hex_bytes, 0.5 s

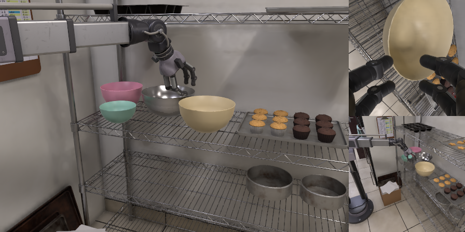R 36 247 1047, 43 81 40, 60 -59 55, 32, tips 18 -24 147, 18 24 146, -18 23 146, -18 -24 146. Camera 448, 0 32 95, 100 1 0

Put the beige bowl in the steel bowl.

7FF682A16800800800BF4800800800800800800800800800800800800
